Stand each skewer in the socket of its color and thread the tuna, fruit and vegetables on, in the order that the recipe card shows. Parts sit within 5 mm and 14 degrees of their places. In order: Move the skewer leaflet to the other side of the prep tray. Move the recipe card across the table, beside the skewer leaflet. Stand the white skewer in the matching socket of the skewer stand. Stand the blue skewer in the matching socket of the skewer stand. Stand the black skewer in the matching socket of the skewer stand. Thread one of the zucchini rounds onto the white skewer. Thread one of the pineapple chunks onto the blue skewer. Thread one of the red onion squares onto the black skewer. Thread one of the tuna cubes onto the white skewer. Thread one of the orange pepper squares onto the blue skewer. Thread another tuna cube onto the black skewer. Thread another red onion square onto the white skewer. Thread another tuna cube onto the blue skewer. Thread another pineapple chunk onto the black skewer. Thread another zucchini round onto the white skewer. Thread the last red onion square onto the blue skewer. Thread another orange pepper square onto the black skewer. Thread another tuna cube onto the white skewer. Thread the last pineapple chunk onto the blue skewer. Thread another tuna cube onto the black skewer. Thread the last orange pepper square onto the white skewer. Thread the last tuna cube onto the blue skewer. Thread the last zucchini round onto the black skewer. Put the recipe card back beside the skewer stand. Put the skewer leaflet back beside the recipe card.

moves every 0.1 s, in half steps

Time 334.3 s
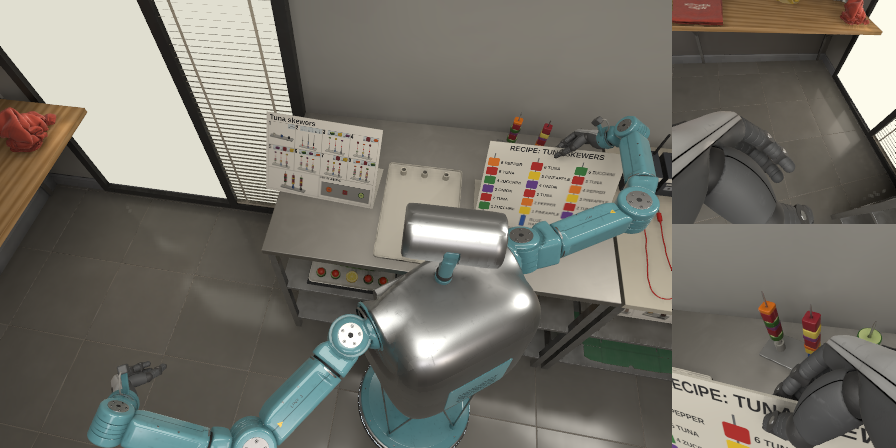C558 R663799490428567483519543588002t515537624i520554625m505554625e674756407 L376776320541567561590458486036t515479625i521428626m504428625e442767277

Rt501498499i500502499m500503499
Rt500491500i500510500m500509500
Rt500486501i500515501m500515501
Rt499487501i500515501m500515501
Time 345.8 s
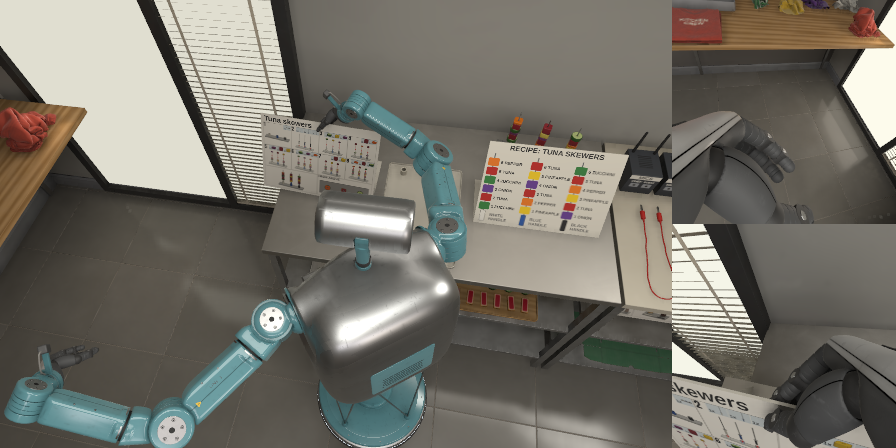C558 R472790523427567489525542587000t514538624i521549625m504551625e558775469 L332776331542567561589458485036t515479625i521428626m504428625e397767287

R499418474
R500408459498498498500
R501402449
R502400447500498500500
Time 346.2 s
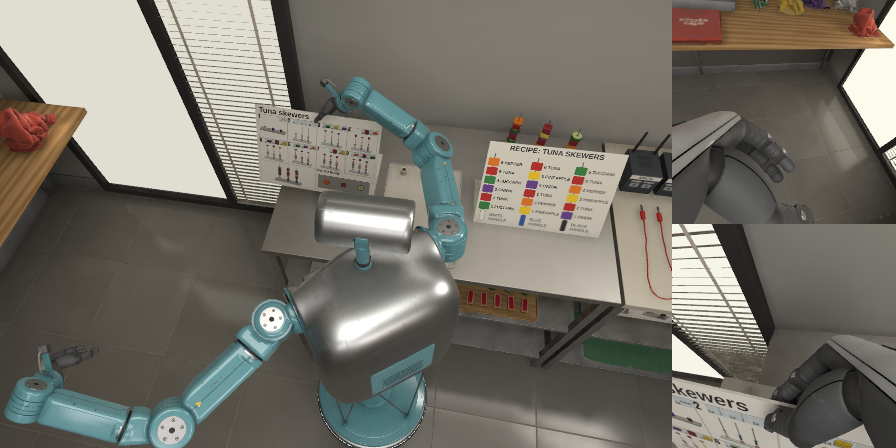C558 R472773515427568488525542587000t514538624i521549625m504551625e557767470 L332776331542567561589458485036t515479625i521428626m504428625e397767287

R508404446
R516412446e508456499
R530428445498498500500e520464498
R547444446e534476498
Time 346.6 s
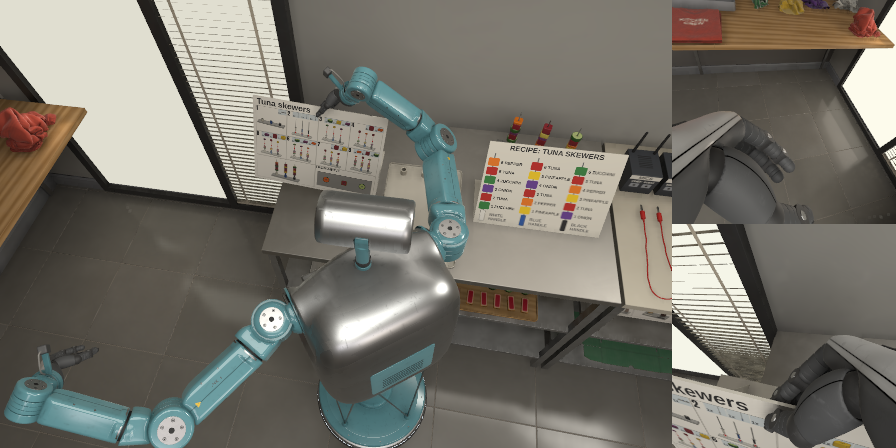C558 R477754502427567488524542588000t514538624i521549625m504551625e559758470 L332776331542567561589458485036t515479625i521428626m504428625e397766287

R563462447e552486496
R580476448e578486491
R592488448e593490485
R598496447498498500500t507537480i497476487e605490474
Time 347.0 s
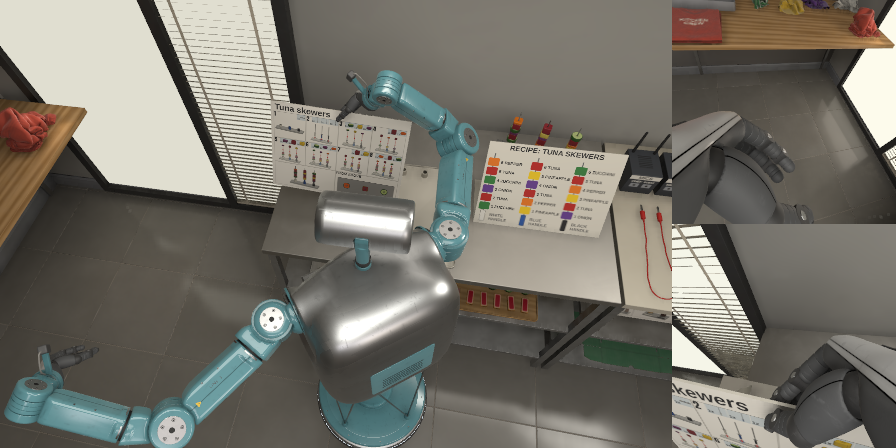C558 R491750493427567488524542588000t514538624i521549625m504551625e573756468 L332776331542567561589458485036t515479625i521428626m504428625e397767287

R600498447e607494466
R602500446e599504461
R600500447498498498500e593508456
R600502447498496498500e590510448
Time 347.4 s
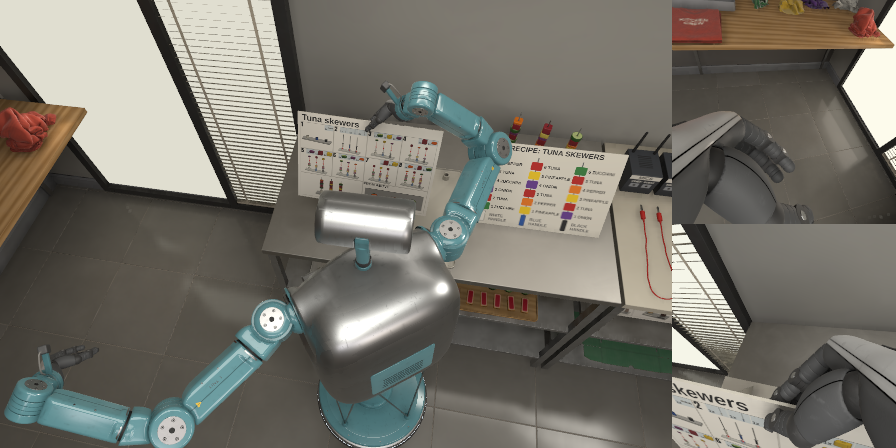C558 R514750480427567487523542588000t514538624i521549625m504551625e595756460 L332776331542567561589458485036t515479625i521428626m504428625e397766287

R600500447
R602498446
R602502448
R601506451500498500500
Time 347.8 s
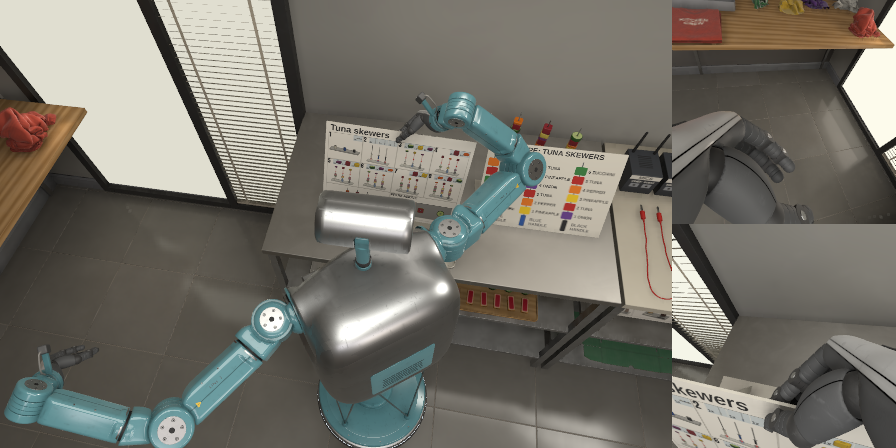C558 R535750469427567486522542588000t514538624i521549625m504551625e614757444 L332776331542567561589458485036t515479625i521428626m504428625e397766287

R601512453
R602516456e580486339
R602520458e557492337
R603528462498498500500e535508349
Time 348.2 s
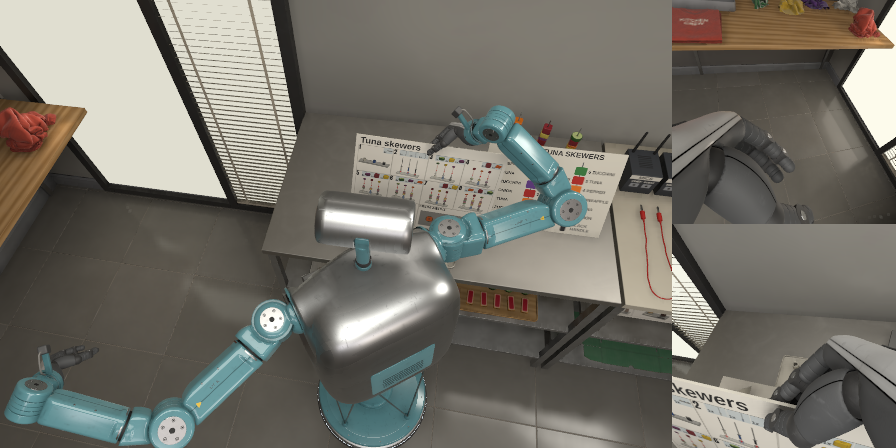C558 R557754460427567486522542588000t514538624i521549625m504551625e631756412 L332776331542567561589458485036t515479625i521428626m504428625e397767287

R603532464e518520366
R603534464e505532387
R601534465500498498500
R601534465
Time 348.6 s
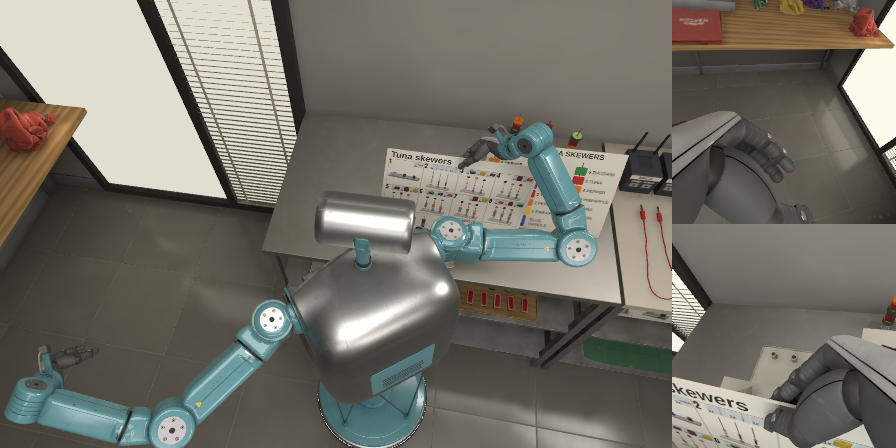C558 R575761453427567485521542588000t514538624i521549625m504551625e633762386 L332776331542567561589458485036t515479625i521428626m504428625e397767287

R601534465
R601534465t508537480
R601534465
R601534465e487530466
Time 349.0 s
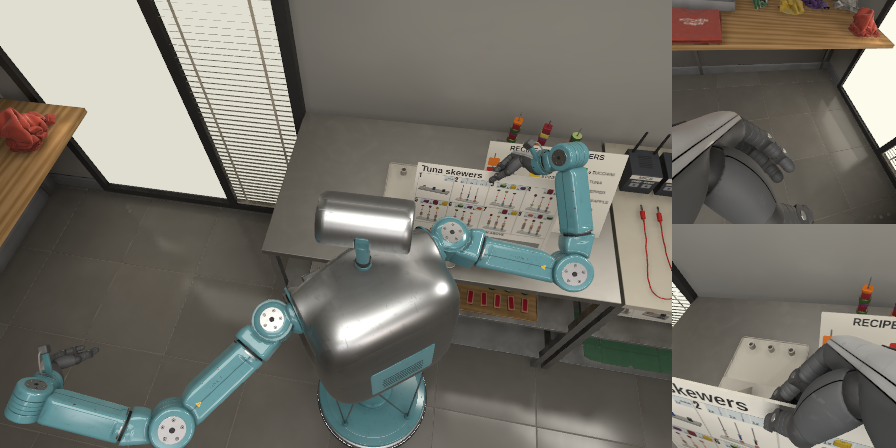C558 R600769445427567485520542588000t515538624i521549625m504551625e630769373 L332776331542567561589458485036t515479625i521428626m504428625e397767287

R601534465500498498500
R601534465
R601534465
R601532465
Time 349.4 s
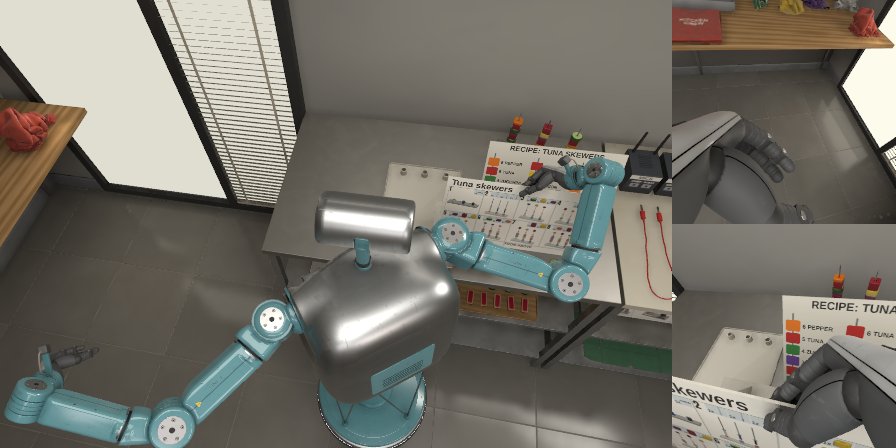C558 R618776438427567484520542589000t515538624i521549625m504551625e628774368 L332776331542567561589458485036t515479625i521428626m504428625e397767287

R602532467
R602534467498498498500
R600534467e508472511
R596534468500498498500e510460512
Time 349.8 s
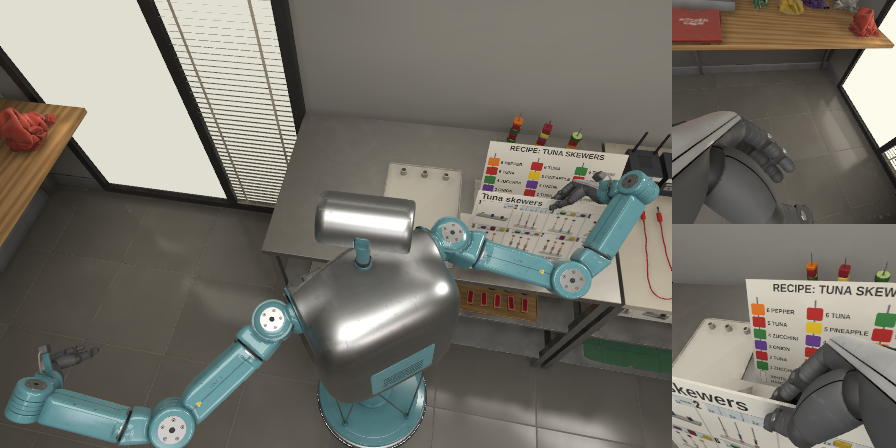C558 R642784430427567484519542589000t515538624i521549625m504551625e628772368 L332776331542567561589458485036t515479625i521428626m504428625e397767287

R577536475e509470515
R544540488
R518540501
R506536511
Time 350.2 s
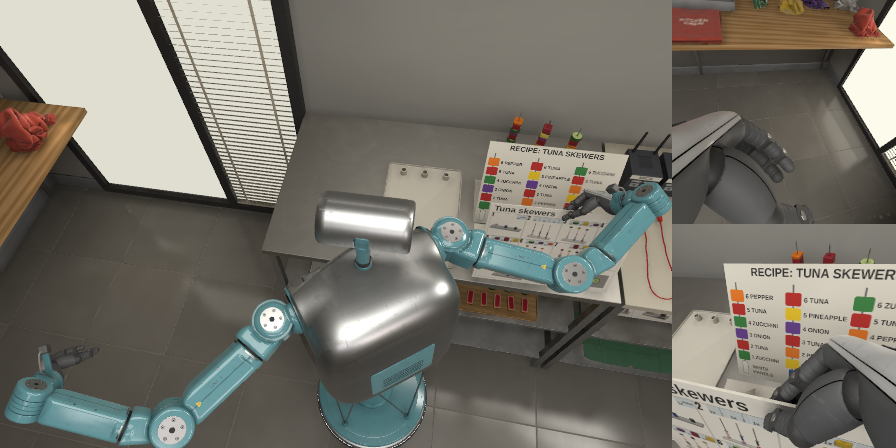C558 R651793427428567483519542589000t515538624i521549625m504551625e629770370 L332776331542567561589458485036t515479625i521428626m504428625e397767287

R503526518
R504518524
R505514528
R506514529
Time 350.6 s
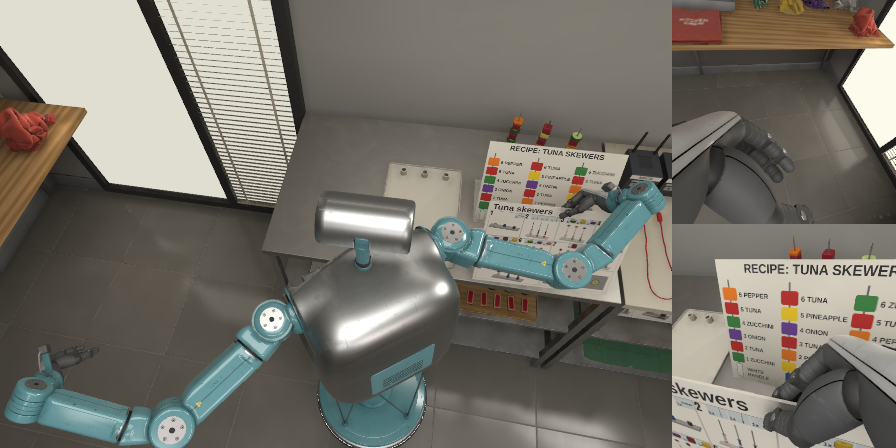C558 R652797432428567483519542589000t515539624i521550625m504551625e630772374 L332776331542567561589458485036t515479625i521428626m504428625e397767287

R504512524
R503508518
R502504510
hold
